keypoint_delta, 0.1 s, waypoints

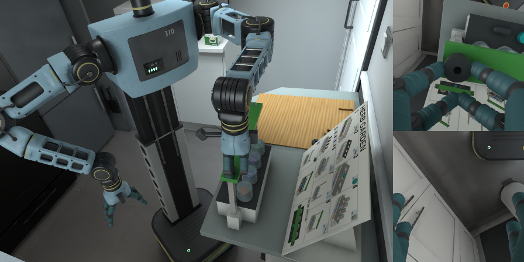R -358 767 558, 0 100 0, 81 0 59, 112, tips 19 -66 131, 19 66 131, -19 66 131, -19 -66 131. L 35 509 465, 0 100 0, 20 0 98, 22, tips 19 18 131, 19 -20 130, -19 -5 126, -19 5 126. Base. Camera 761, -9 62 78, 99 14 0

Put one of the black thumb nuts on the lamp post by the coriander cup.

R501500501499499499499500499i500500500m500500500 L499501500498499486503499515t500487496i500522491m500512494r500489494 B500500500
